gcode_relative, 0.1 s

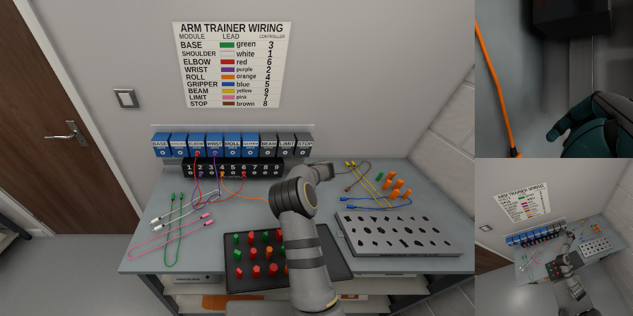R 647 -194 50, 26 -52 -82, 89 45 0, 13, tips 13 21 104, 13 58 105, 6 36 62. Base. Camera 26 158 668, 77 -1 -63, -1 -100 0

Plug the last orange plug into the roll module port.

G91 G1 X2.4 Y-7.7 Z-1.6 A-0.3 B-0.3 C-1.3 S13.4
